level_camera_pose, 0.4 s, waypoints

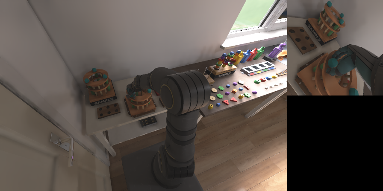R -75 575 490, 1 100 0, -54 1 84, 38, tips 12 14 104, 20 65 105, 6 65 105. Base. Camera 742, 0 76 64, 100 0 0
R481644372501600500446501584038t500500500i500500500m500500500 B500500500

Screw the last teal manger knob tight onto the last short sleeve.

R481643373500600500403500524038
